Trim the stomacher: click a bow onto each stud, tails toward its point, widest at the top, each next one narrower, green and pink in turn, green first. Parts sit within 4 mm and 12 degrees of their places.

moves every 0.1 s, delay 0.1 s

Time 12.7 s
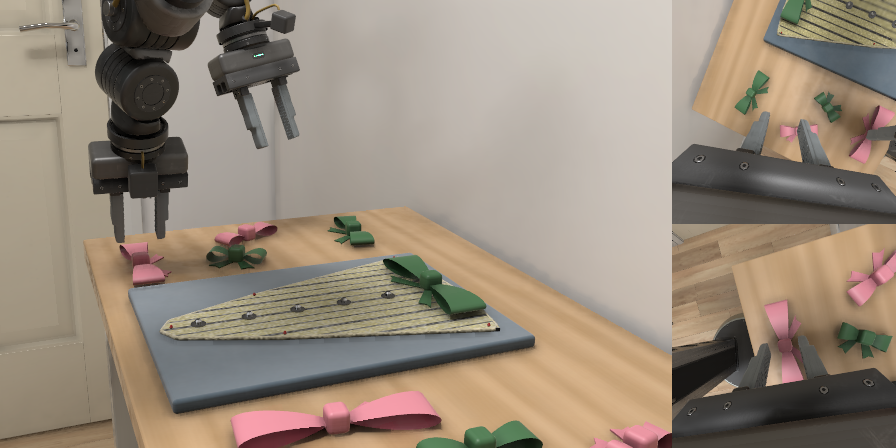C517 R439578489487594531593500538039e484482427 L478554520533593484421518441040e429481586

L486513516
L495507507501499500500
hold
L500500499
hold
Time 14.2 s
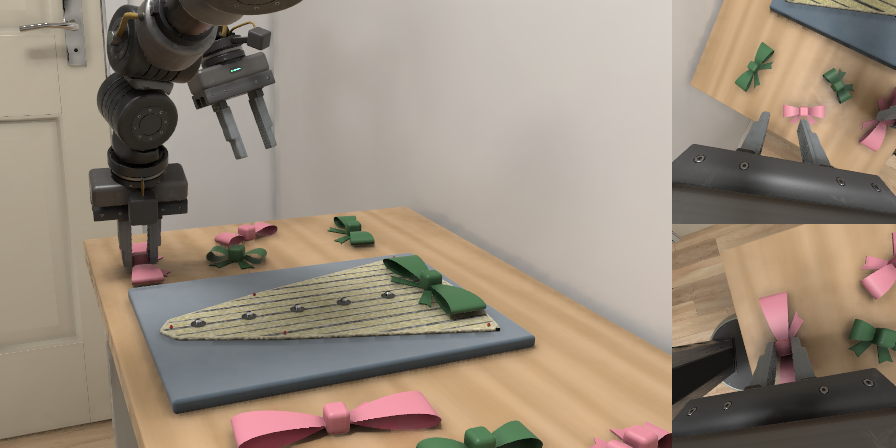C517 R439586488488594531593500537021e484492425 L473558526534593488423520439040e424484588

R500499500
R500492500
R500484500
R500474500
R499469499
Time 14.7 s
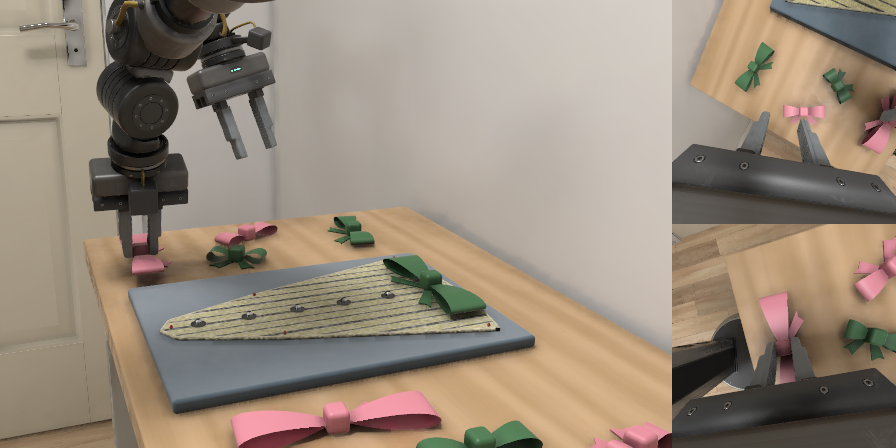C517 R439582488488594531593500536021e484489425 L473558526534593488423520439040e424484588

R500477499
hold
hold
hold
R505498499500508500500
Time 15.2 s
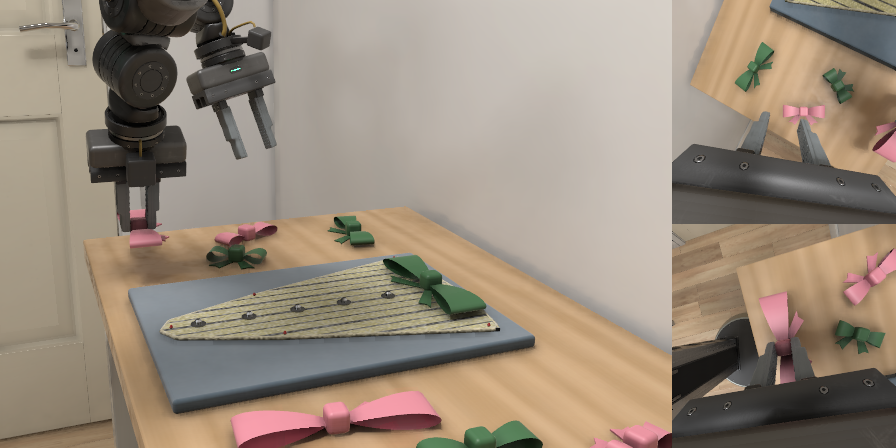C517 R439574488488594531593500537021e485482425 L473558526534593488423520439040e424484588

R510496497500515500500
R515494495500519499500
R518494493500520499500
R520494493500520500500
R520495493500520500500
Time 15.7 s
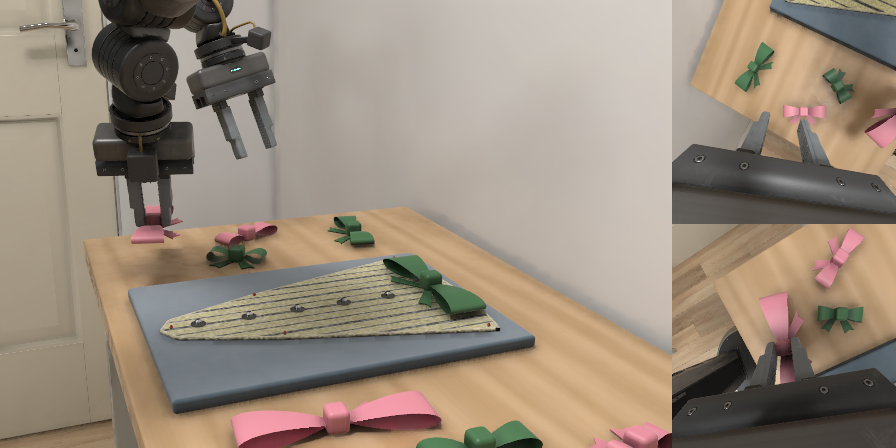C517 R445572485497594533600500509021e486481423 L473558526534593488423520439040e424484588

R519496493500521500500
R519496493500521500500
R519496493500520500500
R520496493500520499500
R520497492499521499500e499492501
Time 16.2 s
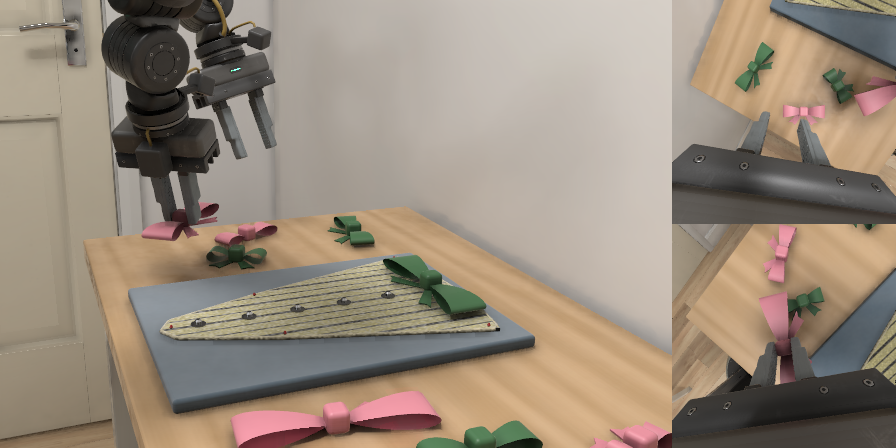C517 R455570482509594532596500473021e488479420 L473558526534593488423520439040e424484588

R519497492499521500500e499493502
R519498492500520500500e500493499
R519498492500520500500
R520497492500520500500
R519498492500521500500
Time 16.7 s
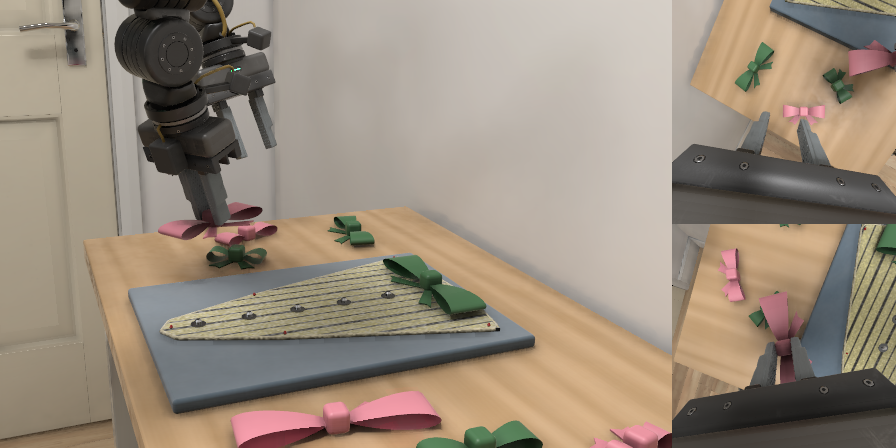C517 R465569478520594526580500440021e488475419 L473558526534593488423520439040e424484588

R519499491500520500500
R519499491499520500500
R519498492499520500500
R519499492500521500500
R519499491500521500500
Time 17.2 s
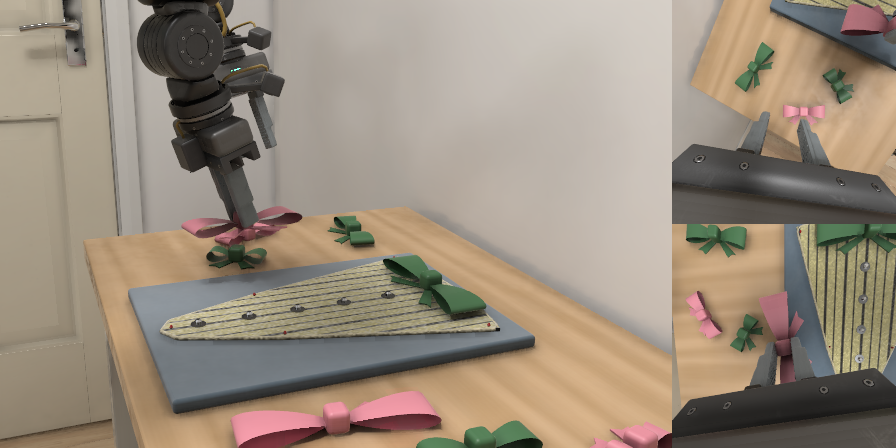C517 R475568474527595517554500416021e488474419 L473558526534593488423520439040e424484588

R518500491500520500500e498492503
R519499491500520499500e496487506
R518499491500520500500e497490504
R517500492500520500500
R518500491499520500500
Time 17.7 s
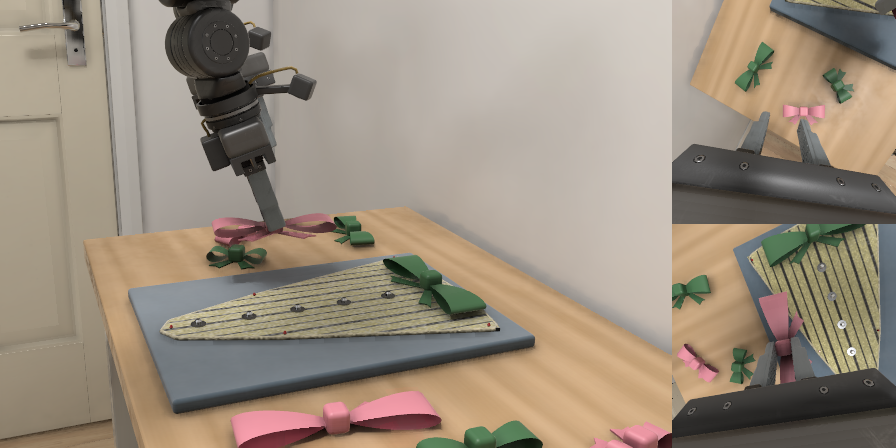C517 R485568470532595507520500402021e487471420 L473558526534593488423520439040e424484588

R518501491499520500500e499499502
R518501491500520500500e497492504
R518501491500521500500e497492504
R518500491500521500500e499500502
R518501491500520500500e501504499
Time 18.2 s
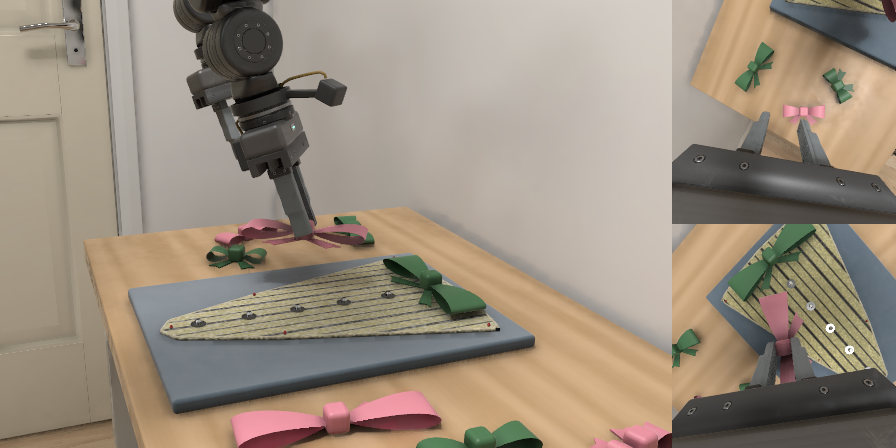C517 R494568466532595494483499401021e486469421 L473558526534593488423520439040e424484588

R517502491500520500500
R517503491500520500500
R517503492500520500500
R517503492500520500500e498501504
R517503491500521500500e497500506
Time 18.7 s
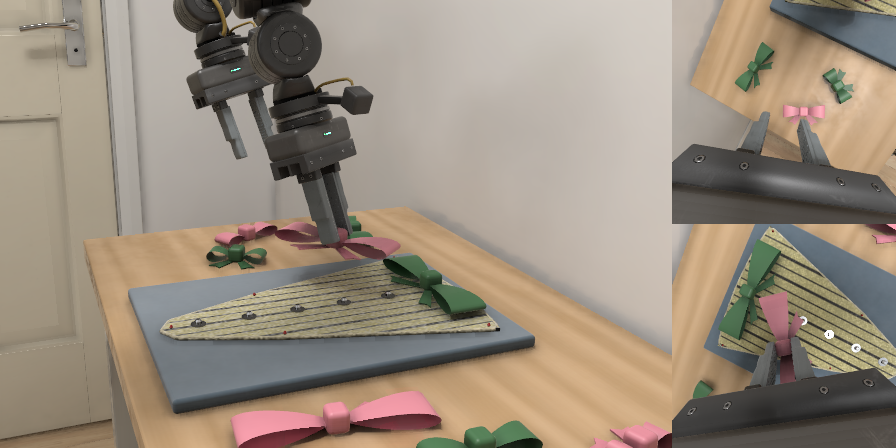C517 R504570461526595482447499415021e486473422 L473558526534593488423520439040e424484588

R516503492500520500500e498505505
R516504492500520500500e499511504
R516506492500520500500e499512504
R516507492500521500500e498511506
R515508493500520500500e498514507
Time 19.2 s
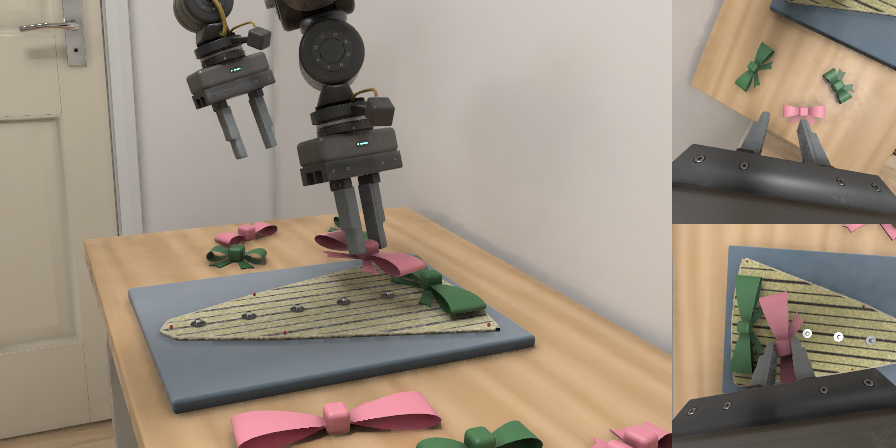C517 R512572457519595475422499437021e486476424 L473558526534593488423520439040e424483588

R514507493500519500500
R509506495500516500500
R505504497500511499500
R502502499500506499500
R501501499
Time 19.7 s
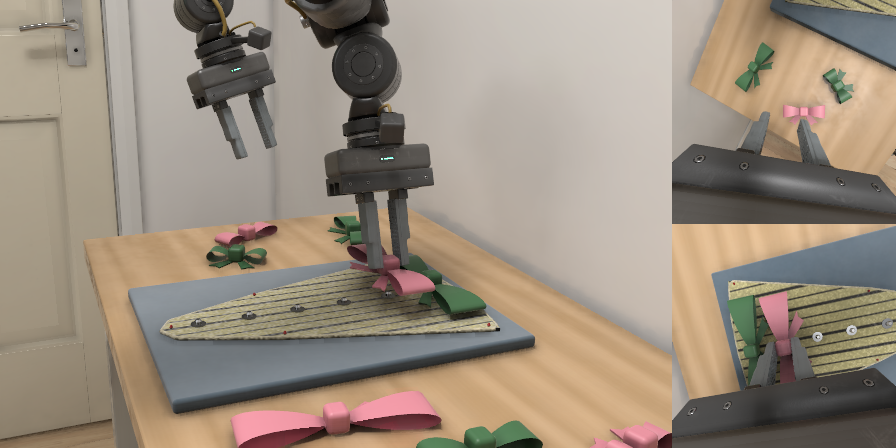C517 R517575455512595471408499461021e484482427 L473558526534593488423520439040e424484588

hold
R500501500
hold
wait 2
R500506500
R500512500500499501500
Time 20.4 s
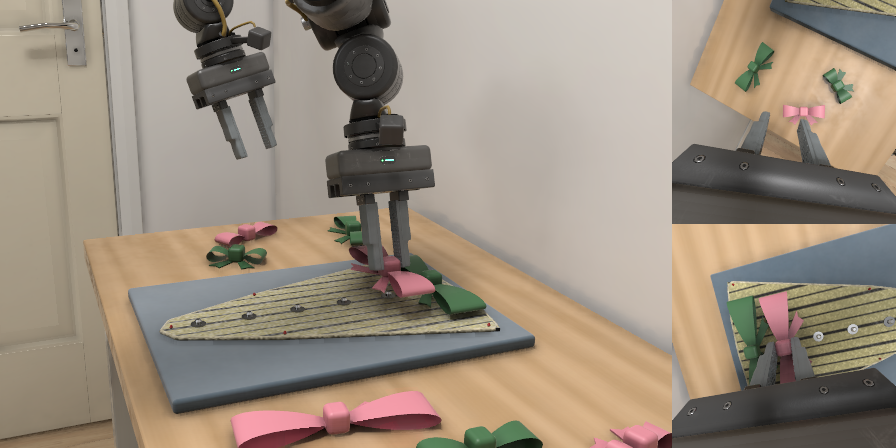C517 R517576455512595471408499462021e483483427 L473558526534593488423520439040e424484588

R499514500
R500511500
R500510500
R500508500
R500505500
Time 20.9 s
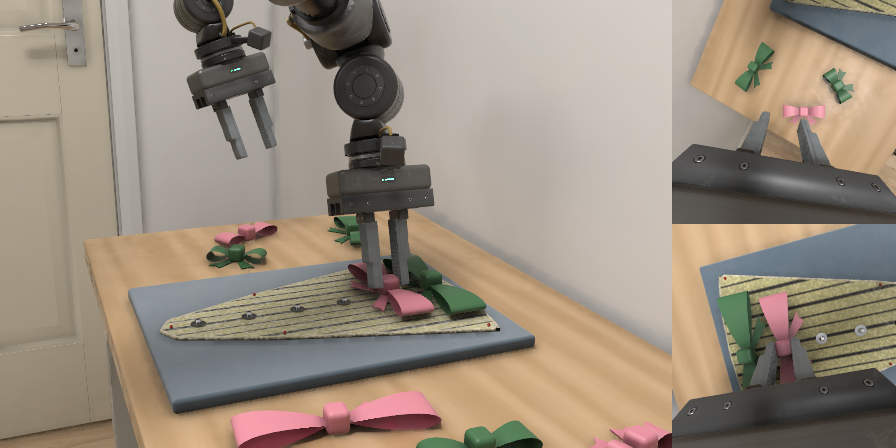C517 R517581455511595471408499461021e482488429 L473558526534593488423520439040e424484588

hold
R500505500501500500500
hold
hold
R499502500
R499499500
